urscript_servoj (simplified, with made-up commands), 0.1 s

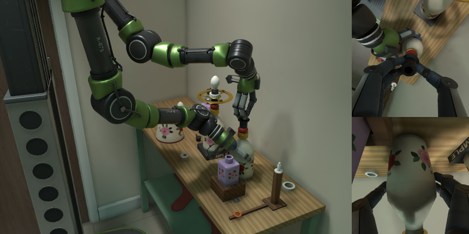R joints -22 1 70 -61 -54 -35, 579 -117 93, 66 17 -73, -25 97 0, 84, tips 0 -50 145, 12 51 146, -12 51 146. L joints -38 33 63 -34 -85 -109, 585 -113 258, -6 -4 -100, 84 54 -7, 18, tips 0 17 144, 12 -19 147, -12 -16 146. Torso joints 776. Base. Camera 90 -1108 792, 21 87 -44, 97 -25 -3
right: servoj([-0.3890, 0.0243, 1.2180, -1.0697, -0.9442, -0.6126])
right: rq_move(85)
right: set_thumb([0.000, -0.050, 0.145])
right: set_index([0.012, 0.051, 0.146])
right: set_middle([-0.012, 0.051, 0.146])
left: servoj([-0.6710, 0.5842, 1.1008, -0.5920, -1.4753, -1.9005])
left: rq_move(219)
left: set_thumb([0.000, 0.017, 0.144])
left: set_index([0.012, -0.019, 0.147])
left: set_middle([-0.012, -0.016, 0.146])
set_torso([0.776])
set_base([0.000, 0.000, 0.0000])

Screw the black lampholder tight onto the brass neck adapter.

right: servoj([-0.3838, 0.0197, 1.2253, -1.0615, -0.9310, -0.6236])
right: rq_move(114)
right: set_thumb([0.000, -0.020, 0.142])
right: set_index([0.012, 0.026, 0.144])
right: set_middle([-0.012, 0.027, 0.145])
left: servoj([-0.6705, 0.5810, 1.1240, -0.5873, -1.4879, -1.9200])
left: rq_move(212)
left: set_thumb([0.000, 0.020, 0.144])
left: set_index([0.012, -0.021, 0.147])
left: set_middle([-0.012, -0.018, 0.146])
set_base([0.000, 0.000, 0.0002])
